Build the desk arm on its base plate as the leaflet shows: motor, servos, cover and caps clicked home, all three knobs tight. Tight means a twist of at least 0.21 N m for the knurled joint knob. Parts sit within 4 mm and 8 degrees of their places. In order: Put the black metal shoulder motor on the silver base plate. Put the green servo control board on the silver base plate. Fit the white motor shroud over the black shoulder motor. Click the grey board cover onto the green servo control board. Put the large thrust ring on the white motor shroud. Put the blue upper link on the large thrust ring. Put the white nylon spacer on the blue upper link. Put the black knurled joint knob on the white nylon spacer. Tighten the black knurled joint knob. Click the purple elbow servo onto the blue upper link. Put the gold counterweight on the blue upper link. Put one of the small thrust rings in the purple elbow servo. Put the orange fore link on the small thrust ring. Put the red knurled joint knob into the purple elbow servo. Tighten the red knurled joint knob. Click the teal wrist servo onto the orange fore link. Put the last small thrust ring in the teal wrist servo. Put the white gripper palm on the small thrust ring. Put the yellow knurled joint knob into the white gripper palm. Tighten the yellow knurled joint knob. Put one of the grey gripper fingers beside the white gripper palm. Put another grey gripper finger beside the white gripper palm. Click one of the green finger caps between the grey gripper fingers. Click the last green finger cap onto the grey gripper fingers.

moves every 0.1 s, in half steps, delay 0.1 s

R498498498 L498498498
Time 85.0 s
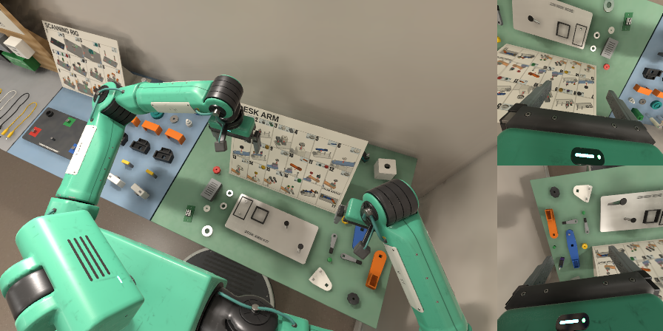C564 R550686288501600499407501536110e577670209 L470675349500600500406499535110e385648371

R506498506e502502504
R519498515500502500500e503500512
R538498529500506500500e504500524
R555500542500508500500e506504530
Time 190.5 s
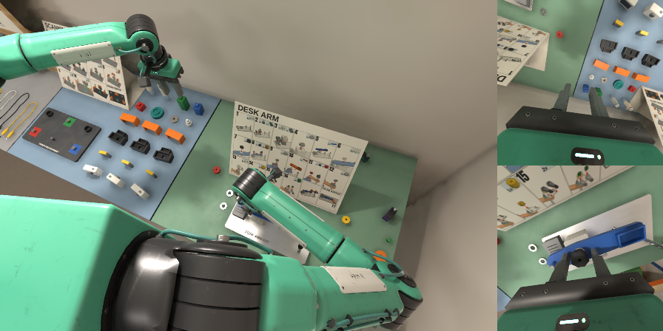C564 R482720311502600500590498456044e551655251 L419665392499600500404499530037e335595358

R498498498500392500500
R498498498500392500500
R498498498498392500500
R500498498498392500500
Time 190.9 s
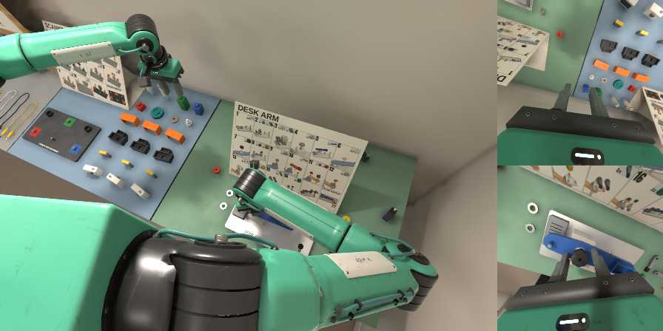C564 R482719311502600500595498533044e555649259 L419665392499600500404499530037e335595358

R498498498498392500500
R498498498500392500500
R498498498500392502500
R498498498498394502500
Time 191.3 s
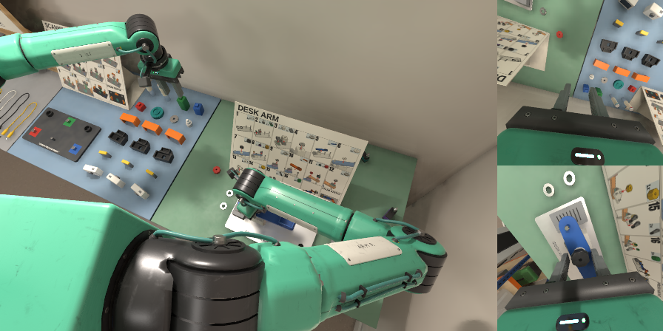C564 R482720311502600500543499590044e559643265 L419665392499600500404499530037e335595358

R500498498498394500500
R500498498500392500500
R498498498500392500500e507472538
R498498498498392500500
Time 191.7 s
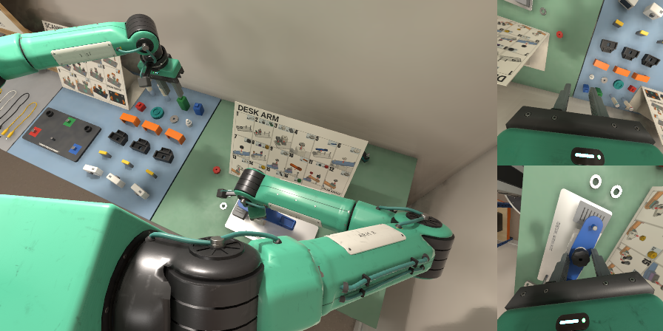C564 R482720311501600501468500595044e561637271 L419665392499600500404499530037e335595358

R498498500498392500500
R498498498498392500500
R498498498500392500500
R498498498500392500500
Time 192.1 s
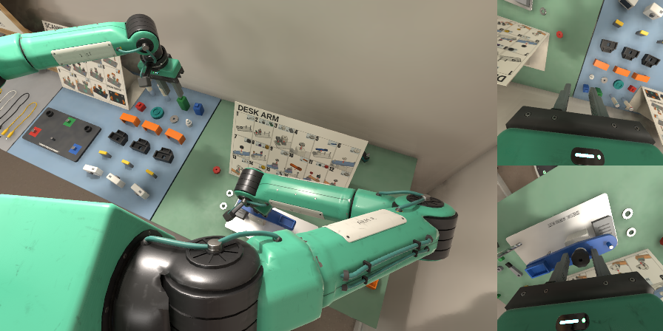C564 R482719312501600500410501544044e561633278 L419665392499600500404499530037e335595358

R500498498498398500500
R498498498498436500500
R498498498500476500500
hold
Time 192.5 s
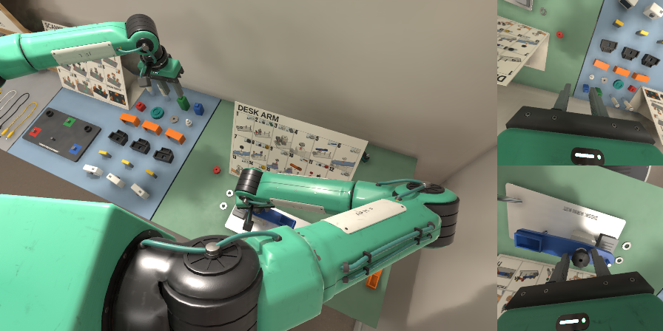C564 R482719312501600500400501497044e562630281 L419665392499600500404499530037e335595358

hold
R498492500500488500500
R496488500500476500500
R496490500500476500500
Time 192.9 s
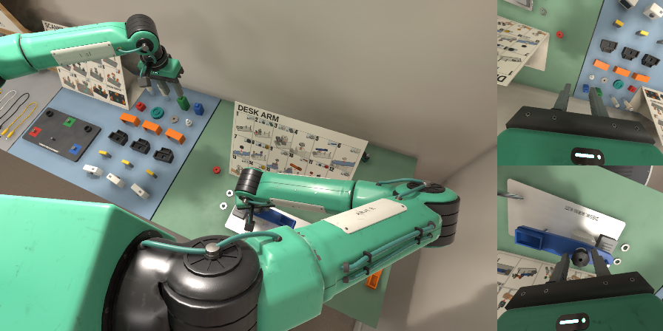C564 R482718312501600500401501489044e562629282 L419665392499600500404499530037e335595358

R498496500500484500500
R498498498500492500500
hold
hold
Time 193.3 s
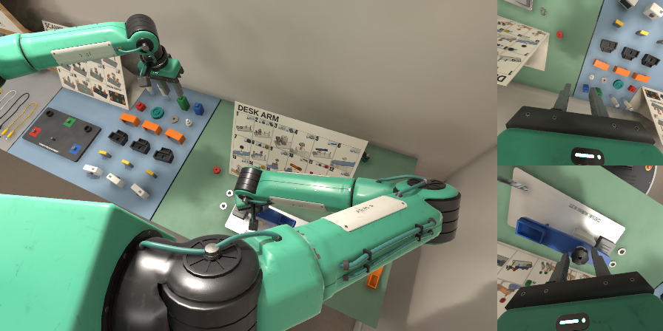C564 R481718312501600500402501481044e562628282 L419665392499600500404499530037e335595358

R498498498500500500460
R498498500500500500460
R500498500500500500465
hold
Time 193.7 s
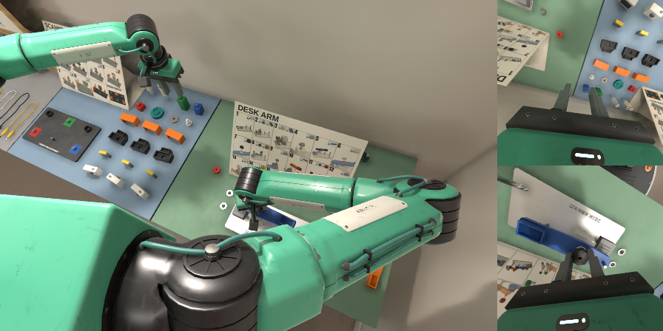C564 R482718312501600500402501481030e562628282 L419665392499600500404499530037e335595358

R498500498500508500500
R498500498500544500500
R498498500500586500500
R498498500502606500500
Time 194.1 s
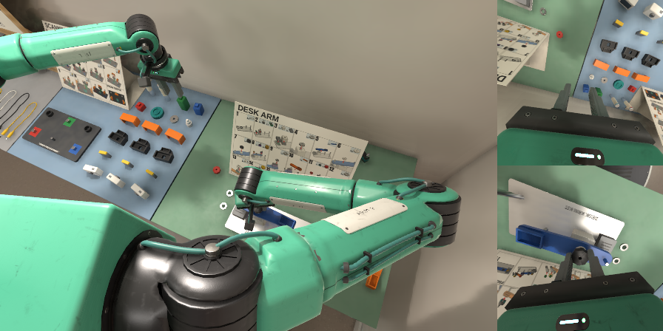C564 R482718312501600500401501511030e562630280 L419665392499600500404499530037e335595358

R498498500502612500500
R498498500500612500500
R498498500500610500500
R498498500502610500500e494520478
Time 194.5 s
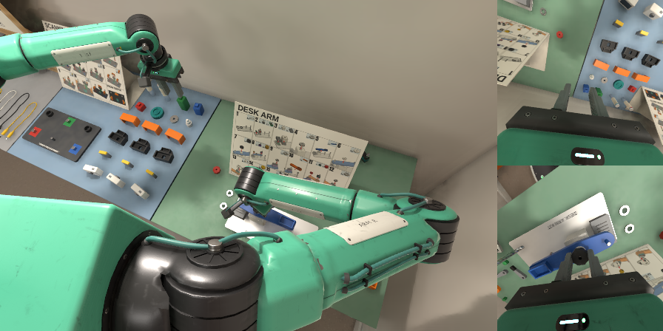C564 R482718312501600500440500580030e561635274 L419665392499600500404499530037e335595358

R498498500502610500500
R498498500500612500500
R498498500500612500500
R498498500500610500500
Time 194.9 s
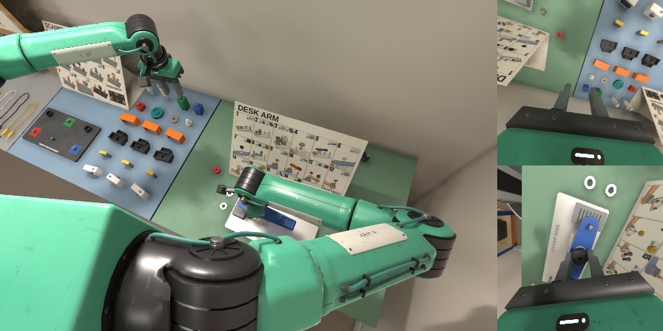C564 R482718312500600500515500599030e560640268 L419665392499600500404499530037e335595358

R498498500500610498500
R498498500500612498500
R498498500500610500500
R498498500500610500500
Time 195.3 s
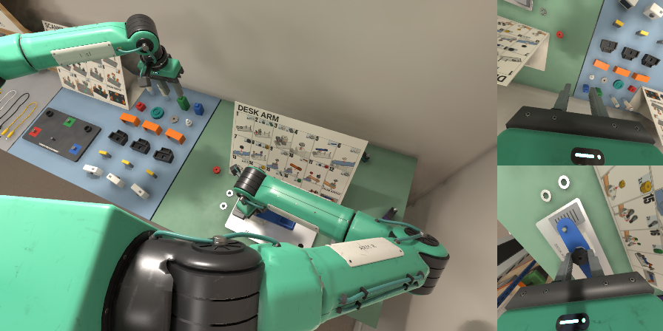C564 R482718312500600500582500557030e558645262 L419665392499600500404499530037e335595358

R498498500500610500500
R498498500500612500500
R498498500500610500500
R498498500500610500500
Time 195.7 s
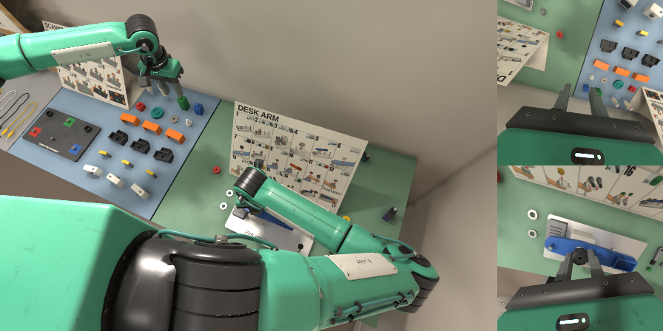C564 R482718312501600500598499481030e553652254 L419665392499600500404499530037e335595358

R498498500500610500500
R498498502500612500500
R498498502500610500500
R498498502502610500500e457538463
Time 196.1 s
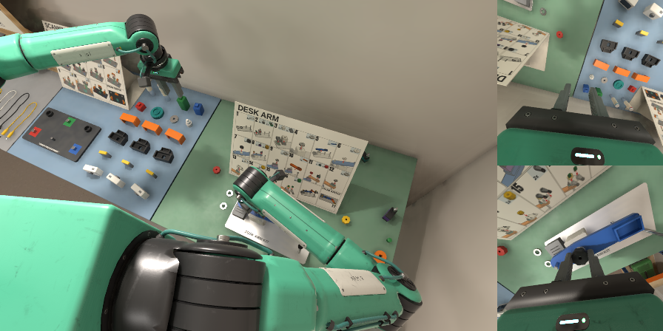C564 R482718312501600500555499416030e546659245 L419665392499600500404499530037e335595358

R498498502502612500500
R498498502502610500500
R498498502502610500500
R498498502502610502500
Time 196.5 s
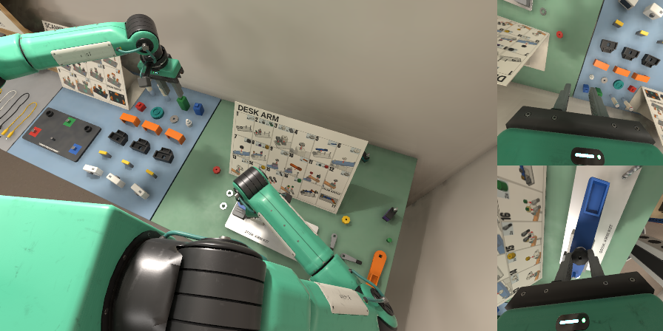C564 R482718312501600500478500402030e535668236 L419665392499600500404499530037e335595358

R498498502502604502514
R498498502502566500513
hold
R498498498
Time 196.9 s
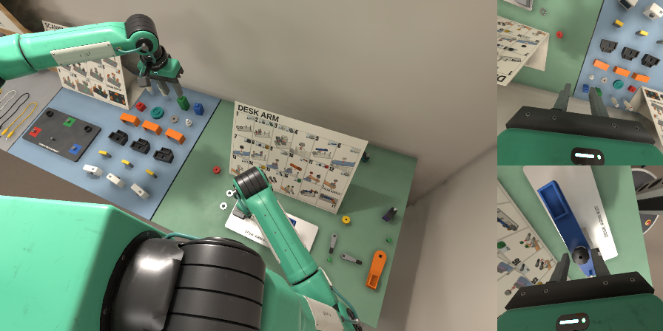C564 R482718312501600500434501425043e524673230 L419665392499600500404499529037e335595358

R498498498500492500500
R498498498500456500500
R498498498500416500500
R500498498500396500500
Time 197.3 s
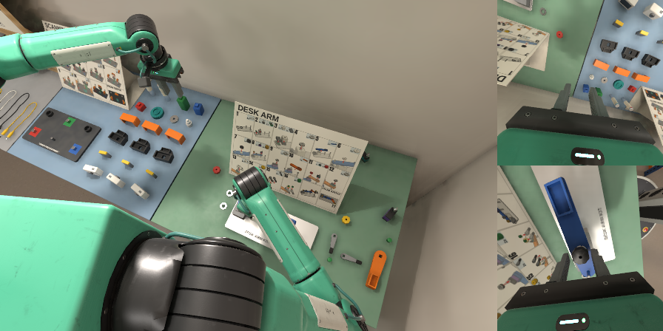C564 R481718312501600500459501409043e530670234 L419665392499600500404499530037e335595358

R500498498500392500500
R498498496500392500500
R498498496500392500500
R498498498500392500500
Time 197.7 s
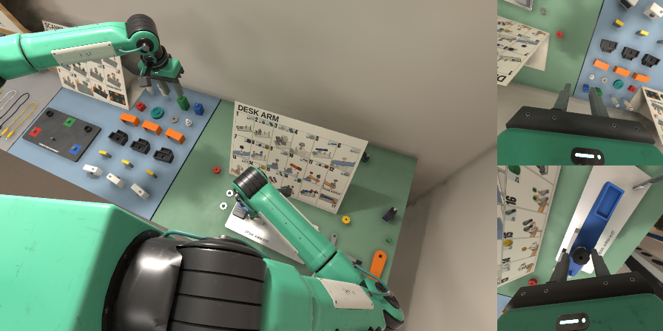C564 R481718312501600500536500407043e544661243 L419665392499600500404499530037e335595358

R498498498500392500500
R498498498498392500500
R500498498498392500500
R500498498500394500500
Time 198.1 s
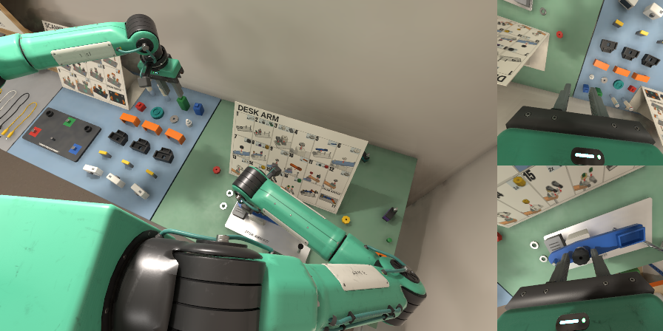C564 R481718312501600500591499459043e552654253 L419665392499600500404499530037e335595358

R498498498500392500500
R498498498500392500500
R498498498500392500500
R498498496498392500500
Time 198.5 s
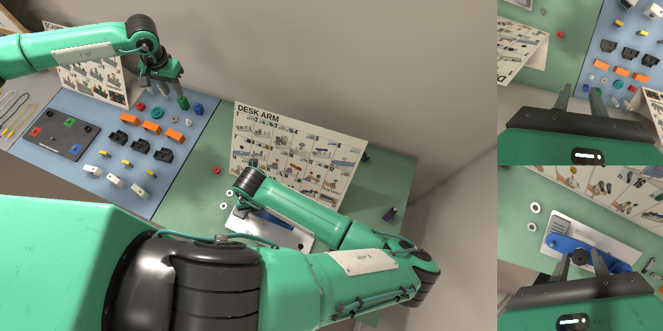C564 R481718312501600501594499535043e556647260 L419665392499600500404499530037e335595358

R498498498498392500500
R500498498500392500500
R498498498500392502500
R500498498500392500500
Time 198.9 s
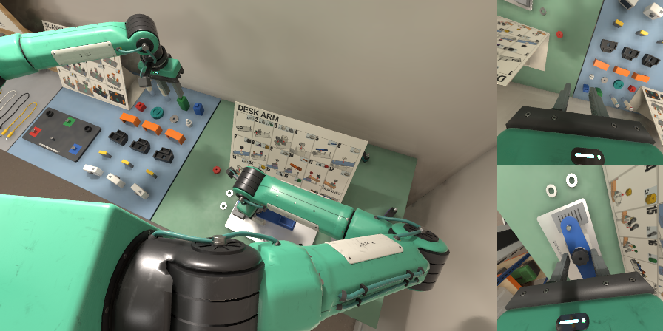C564 R481718312501600500541499591043e559642266 L419665392499600500404499530037e335595358

R498498498500392500500e509472535
R498498498500392500500
R498498500498392500500
R498498498498392500500
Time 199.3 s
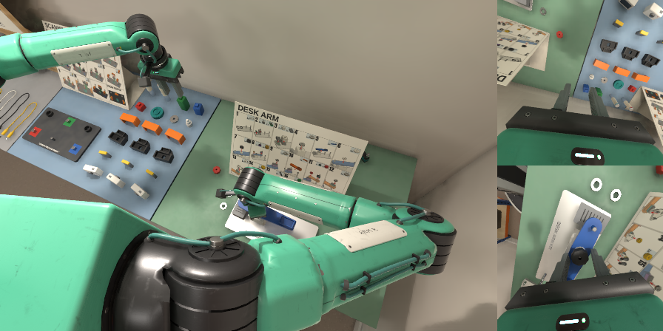C564 R481718312501600500464500593043e561636273 L419665392499600500404499530037e335595358

R498496498500392500500
R500498496500392500500
R500498498500392500500
R498498498500394500500
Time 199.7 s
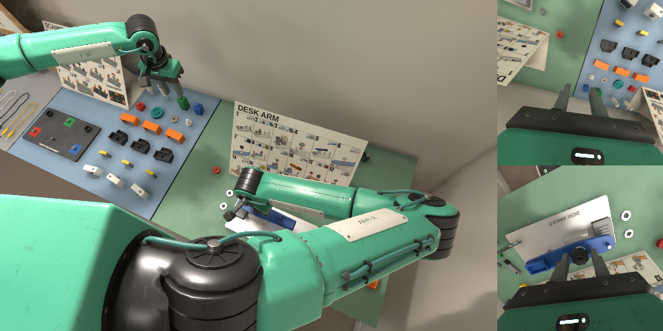C564 R482718312501600500408500540043e562632278 L419665392499600500404499530037e335595358

R498498498500394500500
R498498498500392500500e499474536
R498498498500392500500
R498498498500392500500
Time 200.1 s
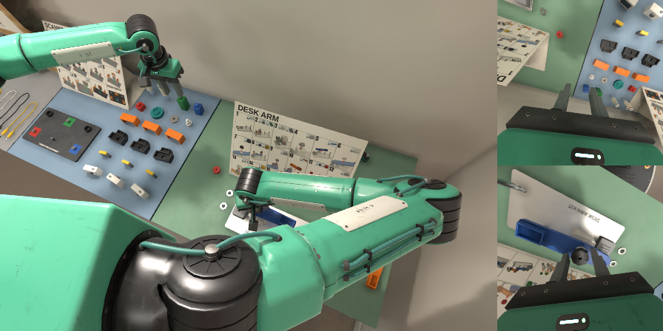C564 R481718312500600501407501465043e562626284 L419665392499600500404499530037e335595358

R498498498500398498500
R498498498500436498500
R498498498500476500500
hold
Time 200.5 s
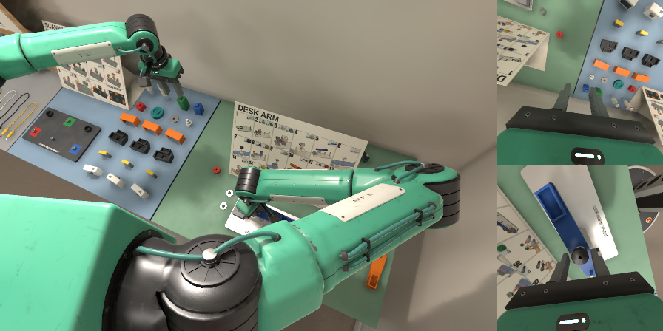C564 R481718312501600501434501425043e562623288 L419665392499600500404499530037e335595358

hold
R498500498500488498500
R498500498500476498500
R498500498500476500500
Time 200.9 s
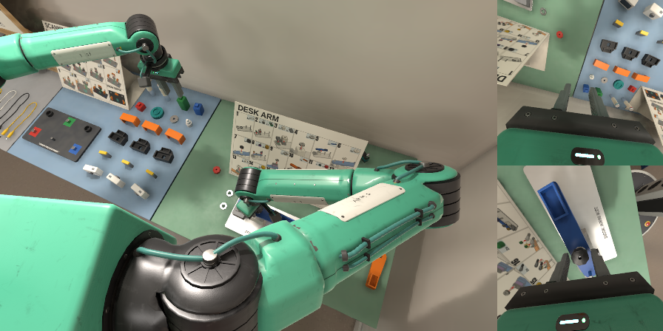C564 R481718312501600500441501419043e561623289 L419665392499600500404499530037e334595358

R500498498500484500500
R500498498500492500500
hold
hold
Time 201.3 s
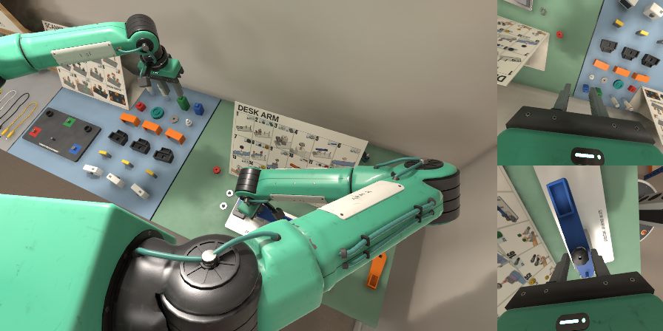C564 R482718312501600500447501415043e561622289 L419665392499600500404499530037e334595358

R498498498500500500460
R498498498500500500460
R498498498500500500470
hold
R498498498500508500500
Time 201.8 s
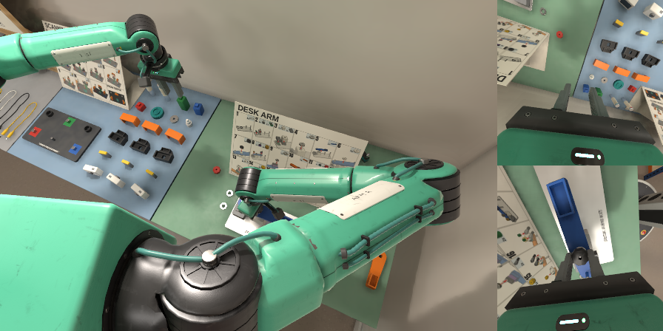C564 R482718312501600500447501415030e562622289 L419665392499600500404499530037e334595358

R498498498500546500500
R498498498500586500500
R498498498500608500500
R498498498500614500500
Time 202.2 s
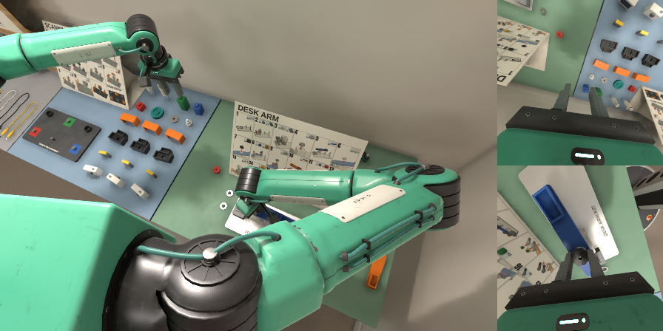C564 R482718312501600500417501444030e562626285 L419665392499600500404499530037e334595358

R498498498500616500500
R498498498500614500500
R498498498500614498500
R498498498500616498500
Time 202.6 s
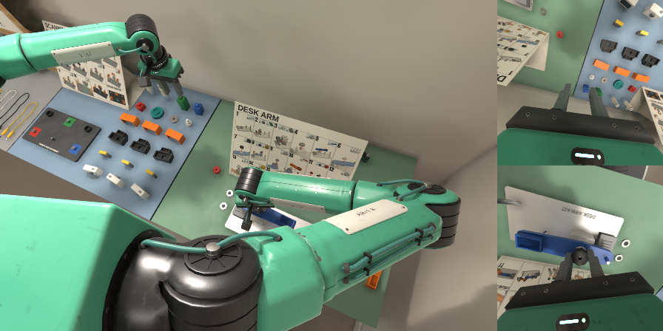C564 R482718312501600500403501523030e562632278 L419665392499600500404499530037e334595358

R498498498500614500500
R498498498500614500500e495520480
R498498498500614498500
R498498500500614498500
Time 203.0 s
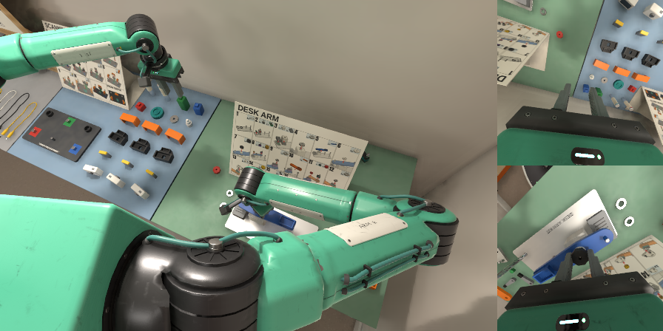C564 R482718312501600500451500587030e561636273 L419665392499600500404499530037e334595358

R498498500500614500500
R498498500500614500500
R498498500500616498500
R498498500500614498500
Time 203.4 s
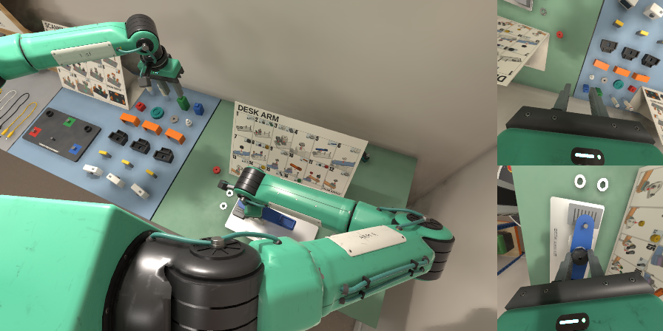C564 R482718312501600500531500595030e559642267 L419665392499600500404499530037e335595358

R498498500500614500500
R498496500500614500500
R498496500500614500500
R498496500500614500500
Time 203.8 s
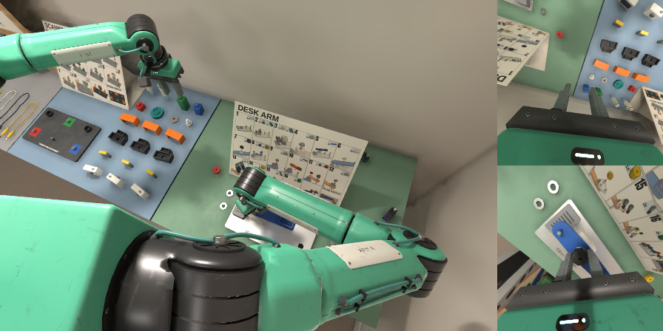C564 R482718312501600500591499541030e556647259 L419665392499600500404499530037e335595358

R498496500500614500500
R498496500500616500500
R498496500502614500500
R498496500502614500500
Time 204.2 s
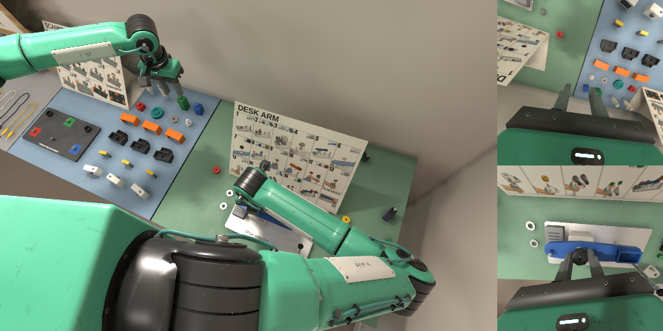C564 R482718312501600500592499460030e551654251 L419665392499600500404499530037e335595358

R498496500500614500500
R498496500502614500500
R496496500502614500500
R498496500502606500515
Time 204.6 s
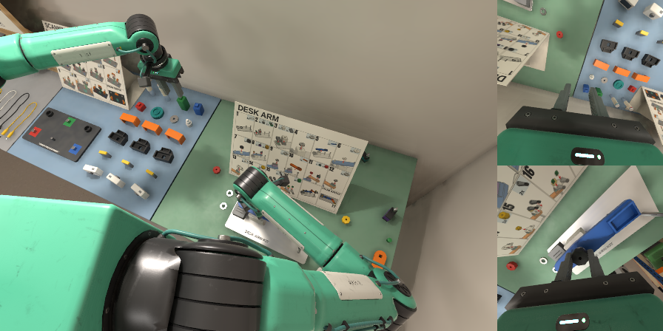C564 R482718312501600500533500405030e542663242 L419665392499600500404499530037e335595358

R498496500502568500513
R496498498500526500500
hold
R498500498500492500500
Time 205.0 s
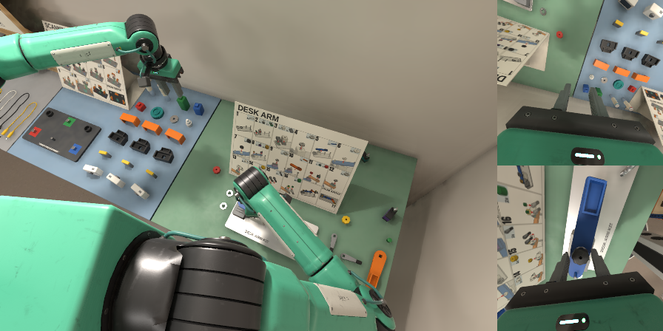C564 R482718312501600500492500400043e537666238 L419665392499600500404499529037e335595358

R498498498500456500500
R498498498500416500500
R500498498500396500500
R500498498500392500500
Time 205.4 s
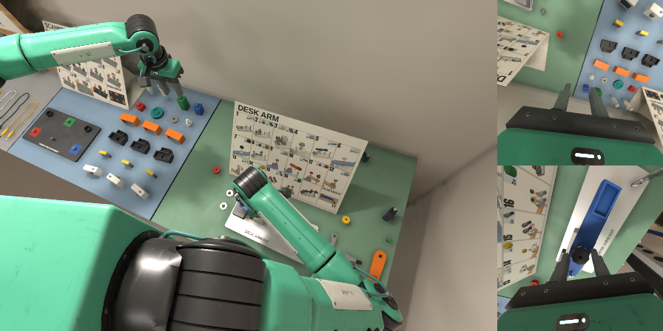C564 R481718312501600500532500405043e544661244 L419665392499600500404499530037e335595358

R500498498500390500500
R500498498500390500500
R498498496500392500500
R498498496500394500500
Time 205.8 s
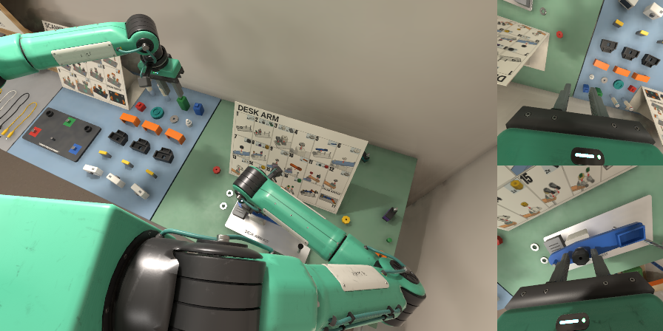C564 R482718312501600500590499456043e552653253 L419665392499600500404499530037e335595358

R498498498500394500500
R500498498500392500500
R498498498498392500500
R498498498498394500500e517468541
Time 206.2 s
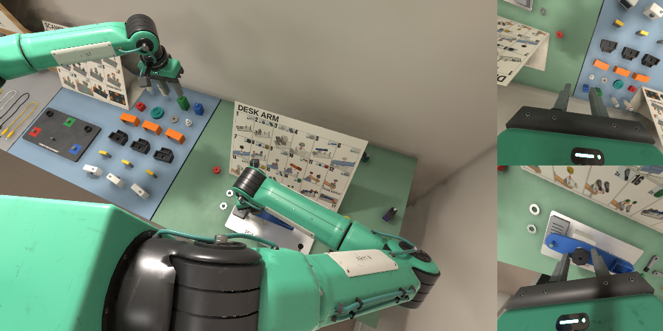C564 R482718312501600500594499533043e557647260 L419665392499600500404499530037e335595358

R498498498500394500500
R498498498500392500500
R498498498500392500500
R500496498500392500500
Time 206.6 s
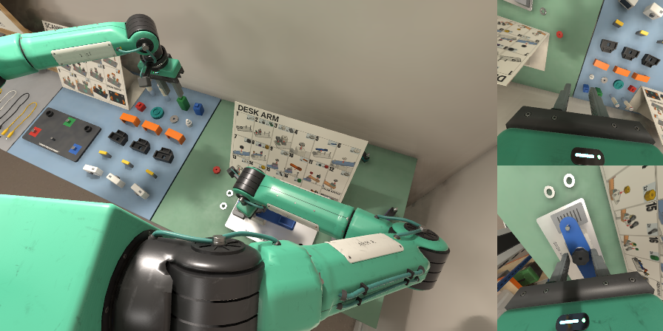C564 R481718312501600500544499590043e559641267 L419665392499600500404499530037e335595358

R500496498498392500500
R498498498498392500500
R498500498500392500500
R498498498500390500500
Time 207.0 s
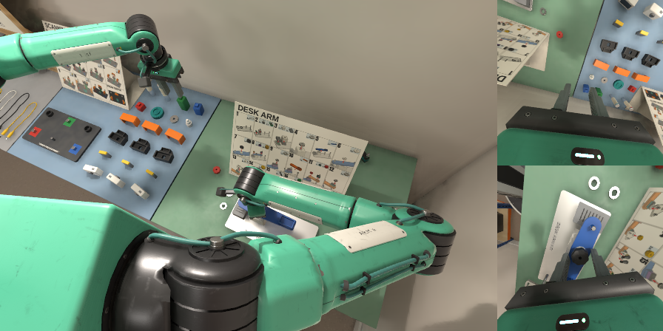C564 R482718312501600500468500595043e561636273 L419665392499600500404499530037e335595358

R498498498500392500500
R498498498498392500500
R498498498498392500500
R500498500500392500500e501472536
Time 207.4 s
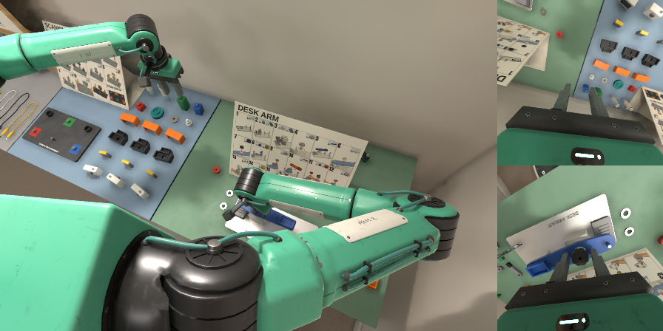C564 R481718312501600500410501544043e562631279 L419665392499600500404499530037e335595358

R498498498500392500500
R498496498500392500500
R498498498500392500500
R500498498500400498500
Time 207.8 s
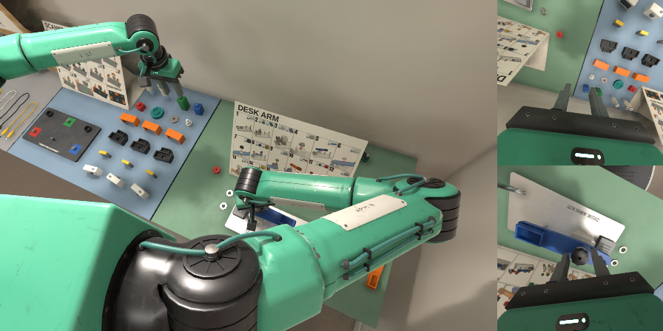C564 R481718312501600500405501468043e562626285 L419665392499600500404499530037e335595358

R498498498500436498500
R498498498500476500500
hold
hold
